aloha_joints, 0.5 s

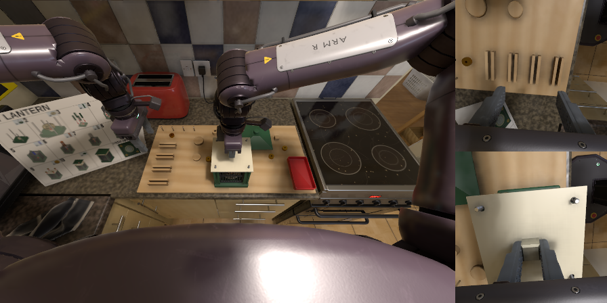R joints 119 14 -113 109 -67 21 94, 408 -13 190, 0 0 -100, -100 0 0, 21. L joints 141 51 -139 117 -71 23 57, 433 273 223, 0 0 -100, -100 0 0, 66. Torso joints 842. Base. Head 0 57. Camera 126 2 629, 54 0 -84, 0 -100 0
[2.464, 0.889, -2.429, 2.041, -1.242, 0.406, 0.986, 0.60, 2.075, 0.249, -1.966, 1.909, -1.163, 0.367, 1.637, 0.19, 0.842, 0.000, 0.000, 0.000, 0.001, 0.999]

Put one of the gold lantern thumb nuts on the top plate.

[2.464, 0.889, -2.429, 2.042, -1.242, 0.406, 0.987, 0.60, 2.078, 0.249, -1.963, 1.910, -1.166, 0.370, 1.637, 0.30, 0.842, 0.000, 0.000, 0.000, 0.004, 0.998]
